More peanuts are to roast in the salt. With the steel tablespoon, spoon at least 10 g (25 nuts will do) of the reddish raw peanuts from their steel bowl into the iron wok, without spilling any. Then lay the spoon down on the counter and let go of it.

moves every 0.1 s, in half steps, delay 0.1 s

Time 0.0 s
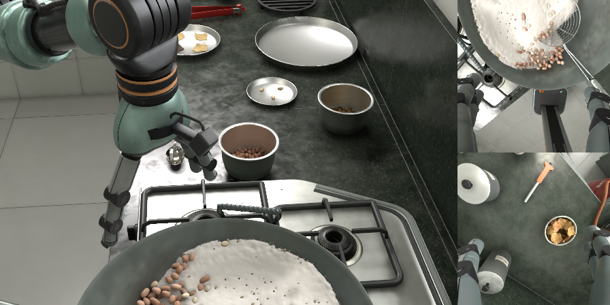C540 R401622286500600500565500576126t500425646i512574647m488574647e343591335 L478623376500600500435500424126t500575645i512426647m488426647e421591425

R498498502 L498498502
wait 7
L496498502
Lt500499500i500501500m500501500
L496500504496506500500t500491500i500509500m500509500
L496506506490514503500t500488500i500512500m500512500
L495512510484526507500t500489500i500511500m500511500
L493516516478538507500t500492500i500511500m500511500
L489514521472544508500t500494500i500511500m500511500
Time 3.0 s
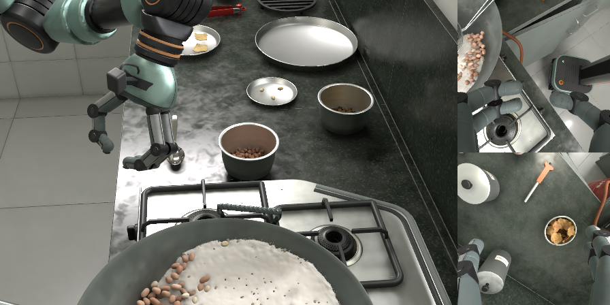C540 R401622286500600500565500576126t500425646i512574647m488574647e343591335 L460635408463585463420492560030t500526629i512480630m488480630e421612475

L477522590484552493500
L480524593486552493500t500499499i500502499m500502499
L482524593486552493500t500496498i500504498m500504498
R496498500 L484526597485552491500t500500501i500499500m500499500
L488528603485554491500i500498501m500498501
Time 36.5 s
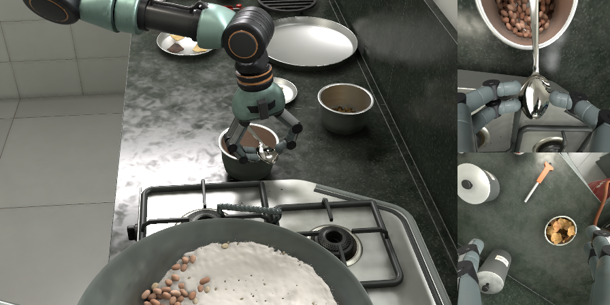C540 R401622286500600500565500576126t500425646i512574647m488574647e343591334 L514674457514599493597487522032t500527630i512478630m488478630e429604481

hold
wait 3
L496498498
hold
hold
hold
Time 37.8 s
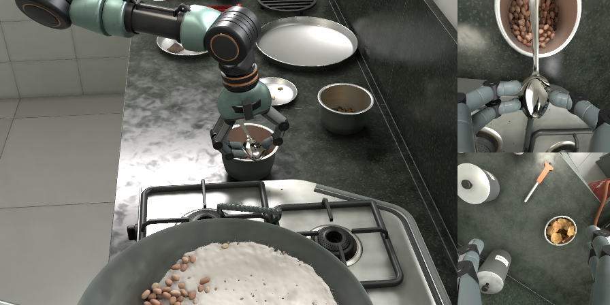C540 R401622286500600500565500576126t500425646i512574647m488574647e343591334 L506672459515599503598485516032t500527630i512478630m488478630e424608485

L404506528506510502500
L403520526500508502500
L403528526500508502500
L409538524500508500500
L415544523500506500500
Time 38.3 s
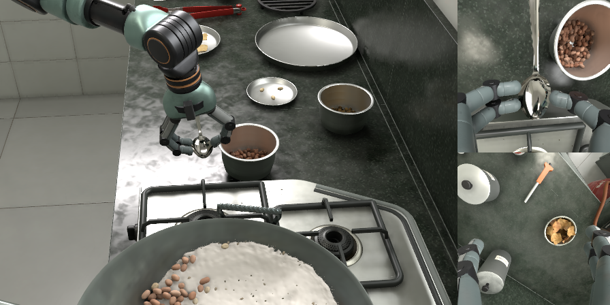C540 R401622286500600500565500576126t500425646i512574647m488574647e343591334 L483676465515599507598484507032t500527630i512478630m488478630e410612505

L425554519498506502500
L441560516498506502500
L459564511
L476560505498502500500
L490548501
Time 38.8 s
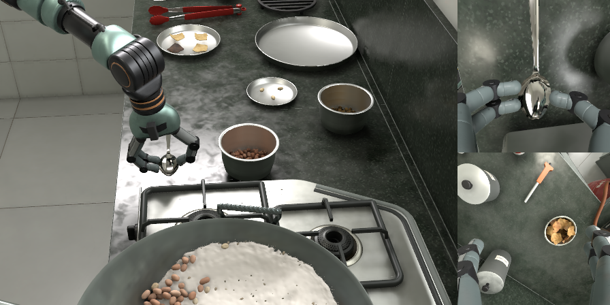C540 R401622286500600500565500576126t500425646i512574647m488574647e344591334 L468693469515599505599485503032t500527630i512478630m488478630e397615513

L496534500
L498522500
L498516500
hold
hold
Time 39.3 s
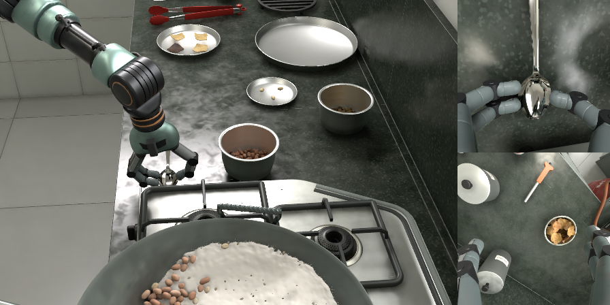C540 R401622286500600500565500576126t500425646i512574647m488574647e343591334 L468700469515599504599485503032t500527630i512478630m488478630e395618510

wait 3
L498498502
L500498502
hold
L498496500
hold
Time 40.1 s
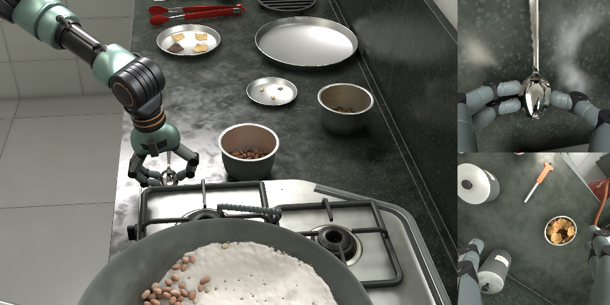C540 R401622286500600500565500576126t500425646i512574647m488574647e343591334 L468700469515599504599485503032t500527630i512478630m488478630e396618509

hold
L498500500
L498504500
L498508500
L498508500
L496506500
L496496500
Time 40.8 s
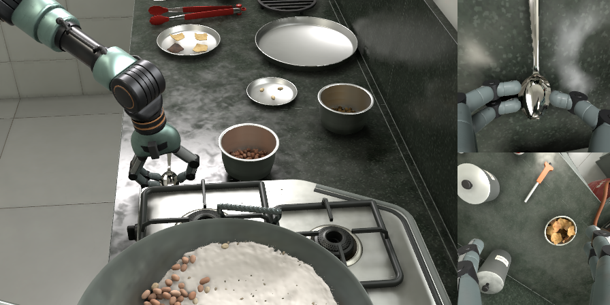C540 R401622286500600500565500576126t500425646i512574647m488574647e344591334 L468701470515599504599484503032t500526630i512478630m488478630e395619509

Lt500493496m500503500
hold
hold
hold
hold
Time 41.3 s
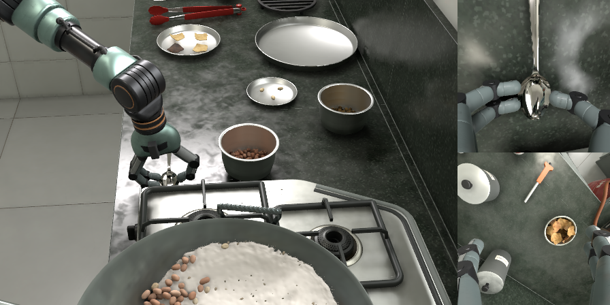C540 R401622286500600500565500576126t500425646i512574647m488574647e344591334 L468701470515599504599485503032t500526630i512478631m488477631e395619509

Lt500496498i500503500m500503500
Lt500499499i500501500m500501500
Lt500501500i500499500m500499500
Lt500502500i500498500m500498500
Lt500504500i500496500m500496500
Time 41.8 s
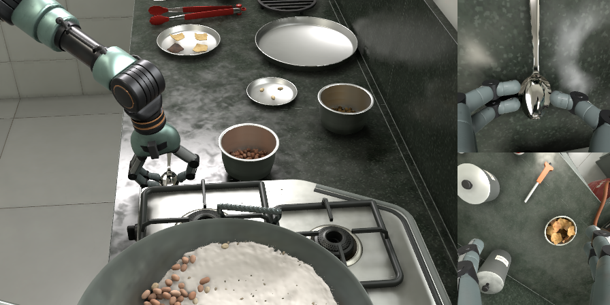C540 R401622286500600500565500576126t500425646i512574647m488574647e343591334 L468701470515599504599485503034t500527630i512477631m488476631e395619509

Lt500505500i500495500m500495500
Lt500506500i500493499m500493499
Lt500503500
hold
Li500498500
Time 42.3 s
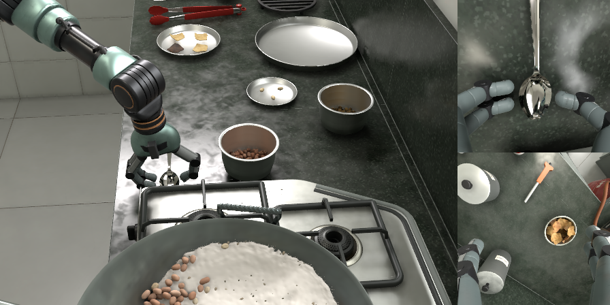C540 R401622286500600500565500576126t500425646i512574647m488574647e344591334 L468701470515599504599485503047t500533630i512469630m488469630e395619509

Lm500499500
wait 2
L496482502
L497468510
L496466534496498502500
L494474559490496507500
L491486581485496511500
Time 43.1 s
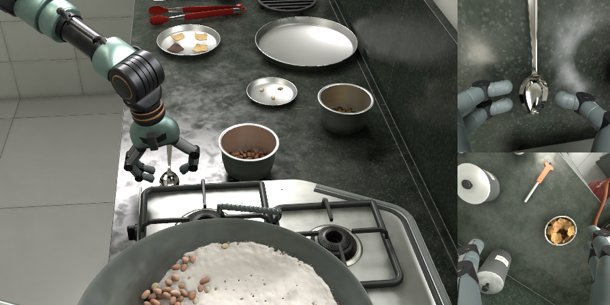C540 R401623286500600500565500576126t500425646i512574647m488574647e344591334 L468697472515599504599485503048t500533630i512468630m488468630e397615514

L492492591481496513500
L493496583481496511500
L494494568483496509500
L495496548486496507500
L496496534492498504500
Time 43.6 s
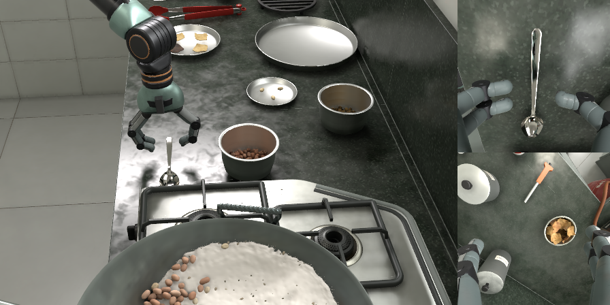C540 R401622286500600500565500576126t500425646i512574647m488574647e343591334 L466695492506599489600495508048t500533630i512468630m488468630e402596530

L497496518
L496498506498500502500
hold
hold
L498520500t500496500i500504500m500504500
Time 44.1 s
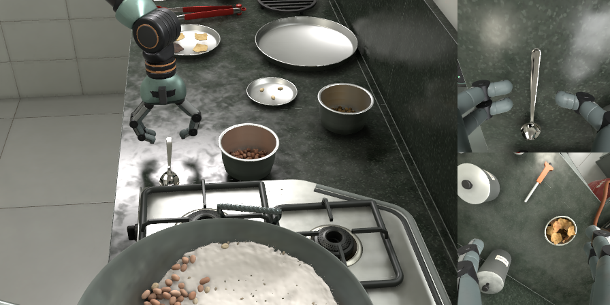C540 R401622286500600500565500576126t500425646i512574647m488574647e343591334 L466695496503599485600498509048t500533630i512468630m488468630e403593531

L498540500t500488500i500512500m500512500
L496534498t500489500
Lt500495500i500505500m500505500
L498498500t500499500i500503500m500503500
hold
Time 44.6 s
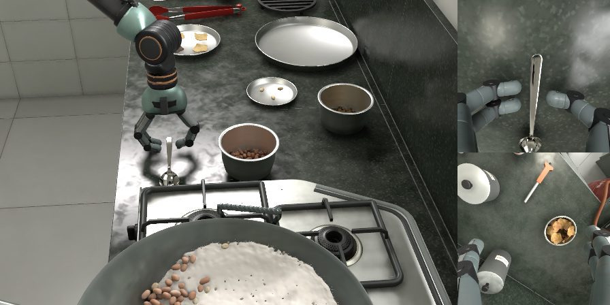C540 R401622286500600500565500576126t500425646i512574647m488574647e344591334 L466701496503599485600499509028t500523630i512478630m488478630e401600527

Lt500498499
Lt500500499i500501500m500501500
Lt500499500
Li500501500m500501500
Lt500499500i500500501
Lt500499500i500500501
Li500499500
Li500500499
L498498500
L498502500
L496506500
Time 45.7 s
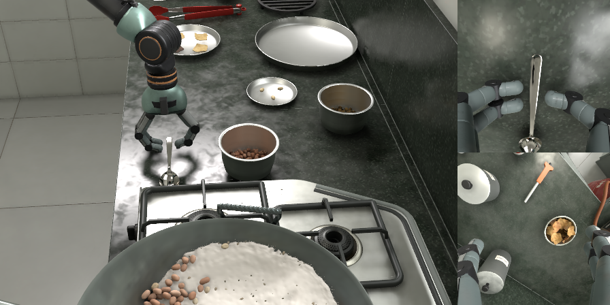C540 R401622286500600500565500576126t500425646i512574647m488574647e343591334 L466701496503599485600498509024t500521630i512480630m488480630e401600527

L496508500
L498506500
L498506500
L498496500i500500501
hold
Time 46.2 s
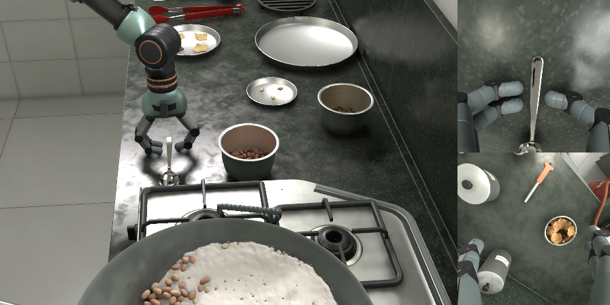C540 R401622286500600500565500576126t500425646i512574647m488574647e344591334 L466703496503599485600498509024t500521630i512480629m488480630e400602526

hold
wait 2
Li500500501
Lt500495500i500504501m500505501
Li500505500m500505500
Li500505500m500505500
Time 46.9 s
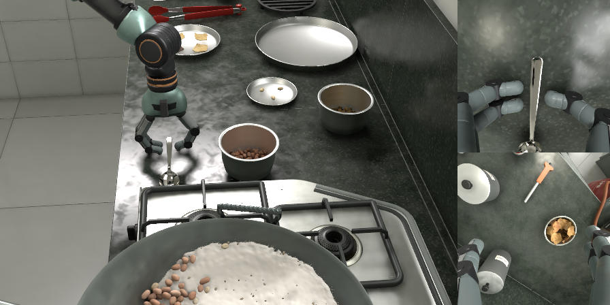C540 R401622286500600500565500576126t500425646i512574647m488574647e344591334 L466703496503599485600498510022t500520630i512481630m488481631e400601526

Lt500497500i500505500m500505500
Lt500497500i500505500m500505500
Lt500497500i500505500m500505500
Lt500496500i500505500m500505500
Lt500496500i500505500m500505500
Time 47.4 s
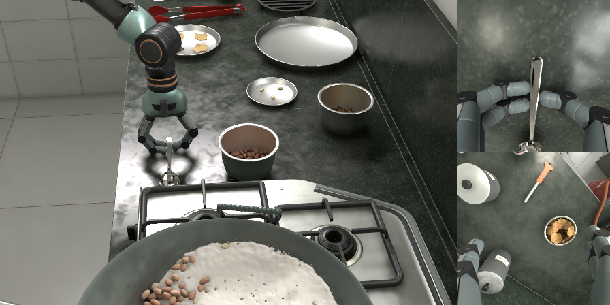C540 R401622286500600500565500576126t500425646i512574647m488574647e344591334 L466703496503599485600498510009t500514630i512489630m488489631e400601526

Lt500500499i500501500m500501500
Lt500499498i500501499m500501498
Lt500497498i500502498m500502498
hold
Li500503499m500503499
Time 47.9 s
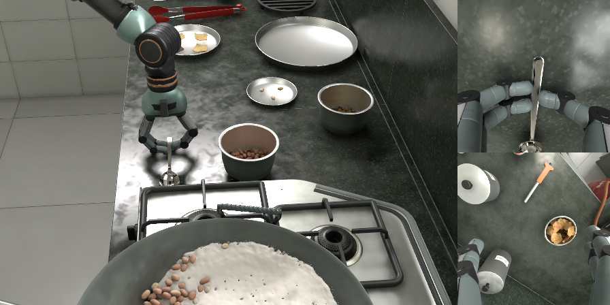C540 R401622286500600500565500576126t500425646i512574647m488574647e344591334 L466703496503599485600498509005t500513629i512491630m488491630e400601526

hold
hold
L498494500
L498490500
L498482500
L496476500
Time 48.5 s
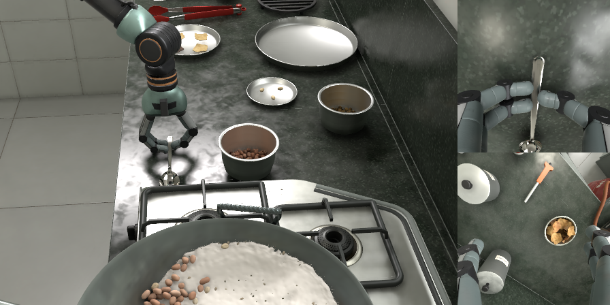C540 R401622286500600500565500576126t500425646i512574647m488574647e344591334 L466702496503599485600498510005t500513630i512491630m488492630e401601527

L496470500
L496466498
L498464498
L498466500
L498478500
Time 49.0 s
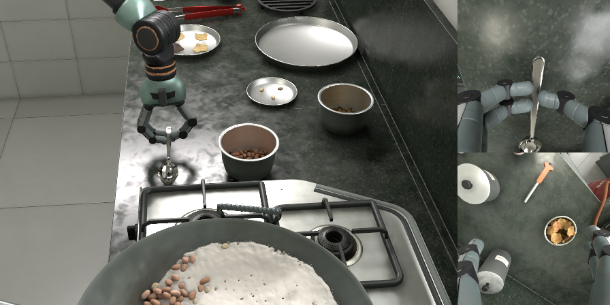C540 R401622286500600500565500576126t500425646i512574647m488574647e343591334 L466695496503599486600498510005t500513630i512491630m488492631e403593531

hold
hold
L514482503506508500500
L532464504512516499500t500496498
L556440505522522497500
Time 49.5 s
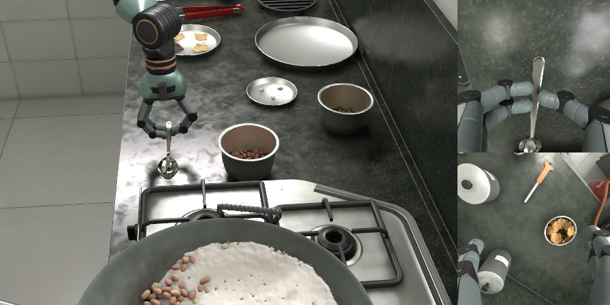C540 R401622286500600500565500576126t500425646i512574647m488574647e343591334 L467692496503599487600498508005t500513630i512491630m488492631e405590532

L566426506528526498500
L573414508532526498500
L571410510534522498500
L567412512536514498500
L565416516538506498500
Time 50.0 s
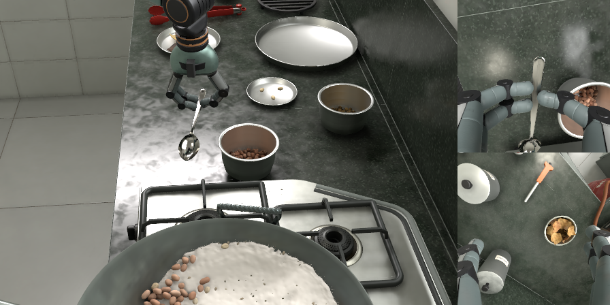C540 R401622286500600500565500576126t500425646i512574647m488574647e343591334 L484674499504599510599498486004t500513630i512491630m488492631e413590526

L561424520542496497500
L557436521546488497500
L549448515548482495500
L540460506548480493500
L534470498550484491500
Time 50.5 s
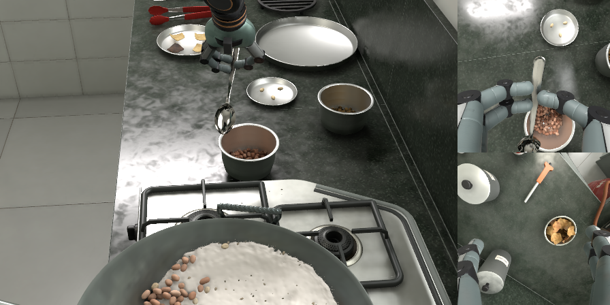C540 R401622286500600500565500576126t500425646i512574647m488574647e343591334 L500656505503589545600501491004t500513630i512491630m488492631e423600505

L529478490550490491500
L525486482550502493500
L523492477548510495500
L516496475540514496500
L513498477530514498500
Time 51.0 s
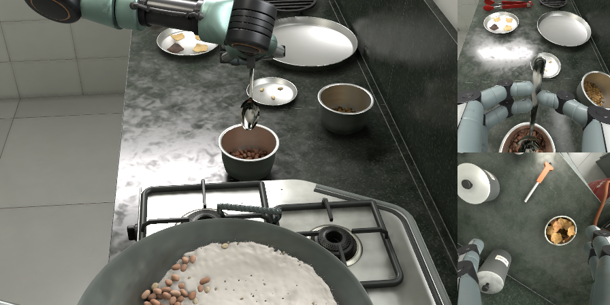C540 R401622286500600500565500576126t500425646i512574647m488574647e343591334 L509650503504563578600498496004t500512630i512492630m488492631e429603478

L503500488516510499500
hold
L496498502
hold
hold
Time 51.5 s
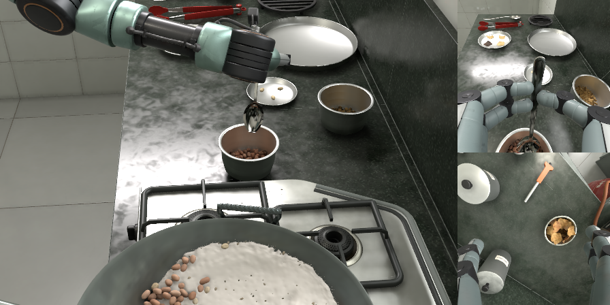C540 R401622286500600500565500576126t500425646i512574647m488574647e343591335 L511650500510552585599498489004t500512630i512492630m488492631e429604472

hold
hold
L494496500
L492496500
hold
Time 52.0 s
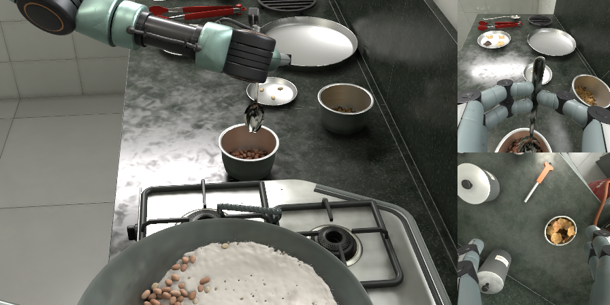C540 R401622286500600500565500576126t500425646i512574647m488574647e343591335 L511650500510552585599498489004t500512630i512492630m488492631e429604472

hold
hold
L498508500502504498500
L500520498504508496500
L502536498506514494500
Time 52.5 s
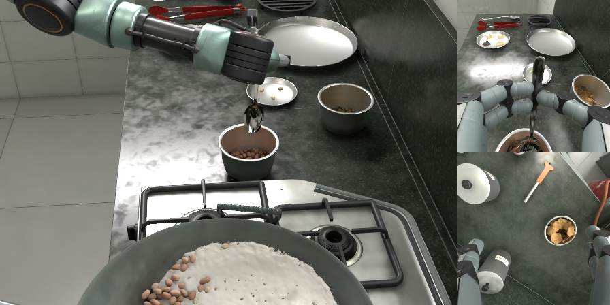C540 R401622286500600500565500576126t500425646i512574647m488574647e343591335 L511651500512551585599497487004t500512630i512492630m488492631e429604472

L504546498508520494500
L504548498508520494500
L504542496504520496500
L502534494502516496500
L502524494500514496500
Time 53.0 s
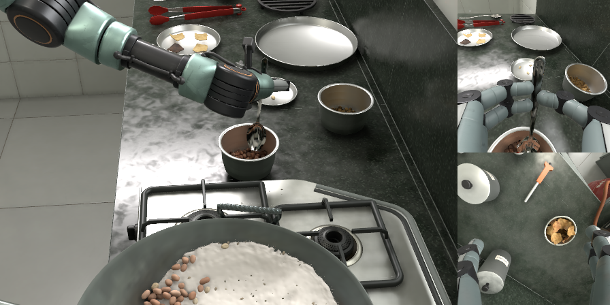C540 R401622286500600500565500576126t500425646i512574647m488574647e343591335 L514663499528546584596494472004t500512630i512492630m488492630e425608471

L500518496496508498500
L498518500494506500500
L498516504490502503500
L498518508486500503500
L497514510480498503500
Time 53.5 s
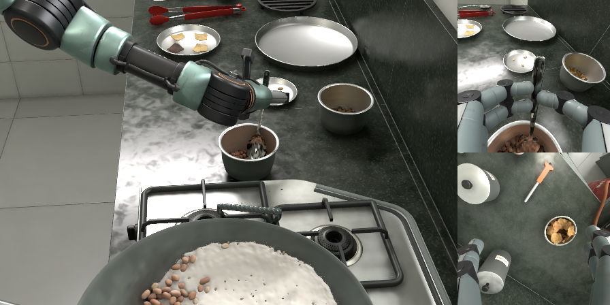C540 R401622286500600500565500576126t500425646i512574647m488574647e343591334 L515669499532550580594493467003t500512630i512492630m488492630e424610471

L495512510476494505500
L493512508476492505500
L492510506476490505500
L490512503476490505500
L490510503476490505500
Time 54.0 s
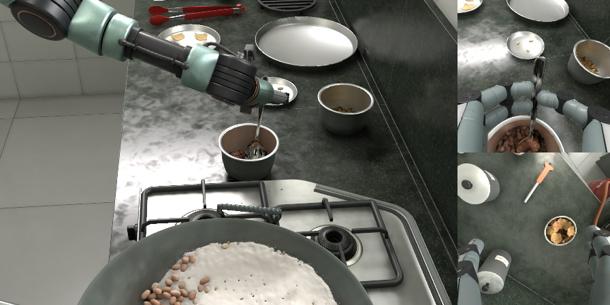C540 R401622286500600500565500576126t500425646i512574647m488574647e343591334 L514673501525566570596491475003t500512630i512492630m488492630e425609476

L490512501480490503500
L490512501480492501500
L490512499480492501500
L488512501478492501500
L488514501476488501500
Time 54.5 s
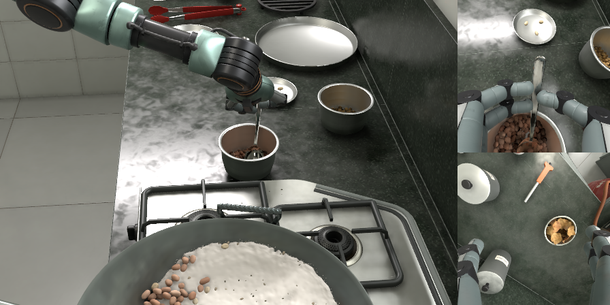C540 R401622286500600500565500576126t500425646i512574647m488574647e343591334 L512678501518579559598489484003t500512630i512492630m488492630e426606480

L488514505476488501500
L488510503476486501500
L486506505476488501500
L486502505476486501500
L484500507478486503500
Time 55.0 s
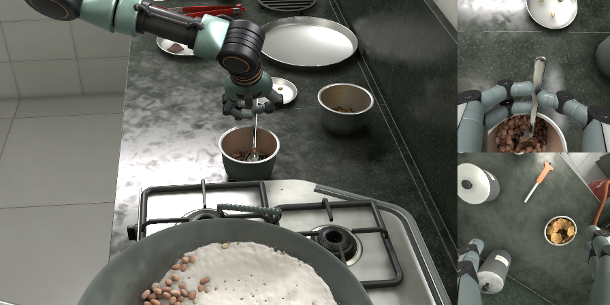C540 R401622286500600500565500576126t500425646i512574647m488574647e343591334 L510682501511590542599489497003t500512630i512492630m488492630e427604485

L482500507476484503500
L480500507476484503500
L481500509474484502500
L481502509474484502500
L479502509474484500500
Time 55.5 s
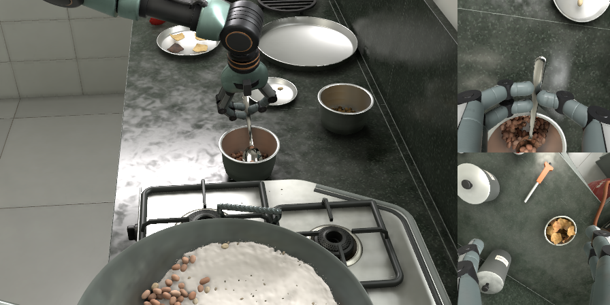C540 R401622286500600500565500576126t500425646i512574647m488574647e343591334 L506683503504597524599492513003t500512630i512492630m488492630e427602492

L477502509474486500500
L477502511472486498500
L477502513472486496500
L479502515476488493500
L481502515476490493500
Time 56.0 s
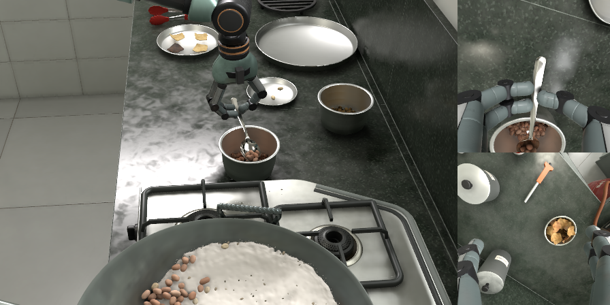C540 R401622286500600500565500576126t500425646i512574647m488574647e343591334 L501685505505600501596495527003t500512630i512492630m488492630e423601503

L483502515476490493500
L483502515476490493500
L485500511478492493500
L484500507475490491500
L482502501473486490500
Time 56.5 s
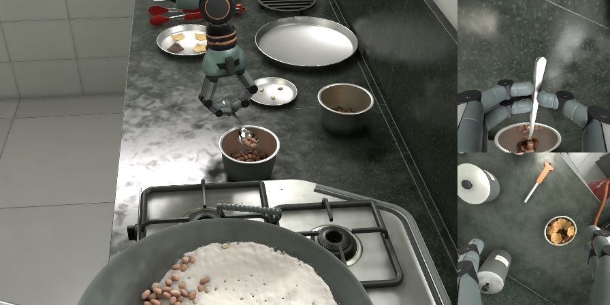C540 R401622286500600500565500576126t500425646i512574647m488574647e343591334 L498686508511598482593496536003t500512630i512492630m488492630e418598514

L482504495473484490500
L483502491477484489500
L485502489481486491500
L485500491486488495500
L490498493490492497500
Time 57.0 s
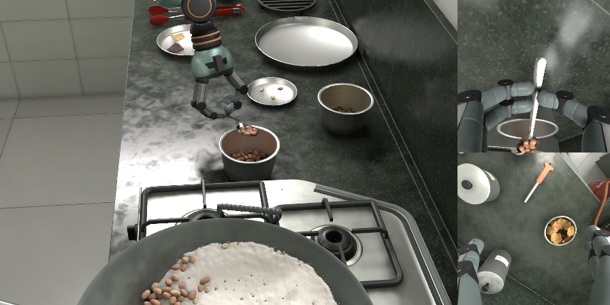C540 R401622286500600500565500576126t500425646i512574647m488574647e343591334 L495688506522591465587497549003t500512630i512492630m488492630e412596522

L494498496494496496500
hold
hold
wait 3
L498496498
hold
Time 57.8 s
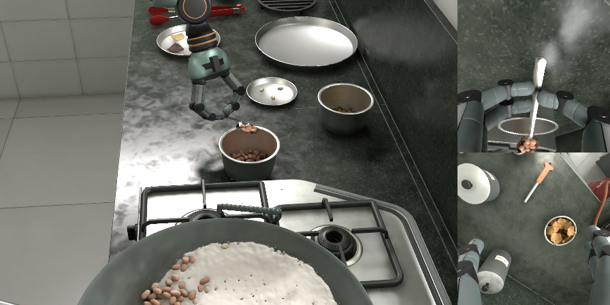C540 R401622286500600500565500576126t500425646i512574647m488574647e343591334 L494688505525589463586498551003t500512630i512492630m488492630e410596524

hold
hold
L500484502504502500500
L506470504508506502500
L512452505514512503500
L516442501516514505500
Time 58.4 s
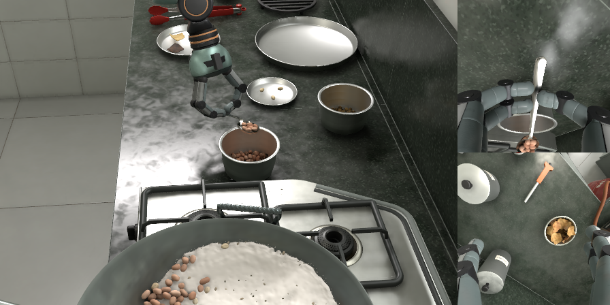C540 R401622286500600500565500576126t500425646i512574647m488574647e343591334 L496684506523591466587496549003t500512630i512492630m488492630e412593525

L524428495520518505500
L529420486520520505500t500496497m500503499
L528428470514520503500
L525438452506520500500
L514450433502518498500
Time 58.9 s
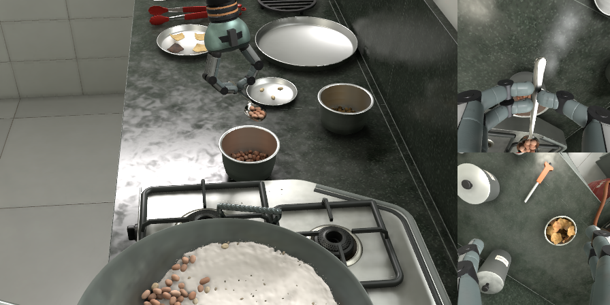C540 R401622286500600500565500576126t500425646i512574647m488574647e343591334 L502669503515596476593494535003t500512630i512492630m488492631e417587524

L505458424500514500500
L501460416500510500500
L501456414498508500500
L498452410498508498500
L494452406498508500500
